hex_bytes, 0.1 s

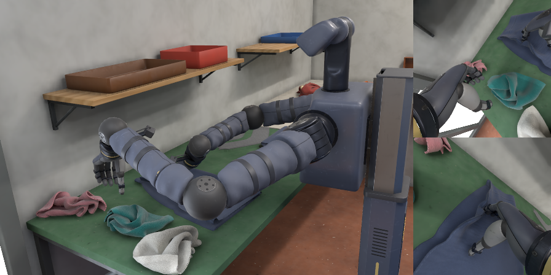R -130 627 1269, 0 100 1, -69 -1 72, 96, tips 15 -12 123, 21 106 124, 4 106 125, -13 107 122, -27 101 104. L -287 485 1043, 0 100 0, 48 0 -88, 57, tips 15 -11 125, 21 -82 125, 4 -83 125, -13 -83 122, -28 -85 109. Base. Camera 647, -2 32 95, 100 5 0

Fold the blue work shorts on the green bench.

85C7F17FF8008008000008008008008008008008008008008008008008008008007EA7CF80880080080067E800800800800800800800800800800800800800800800800800800
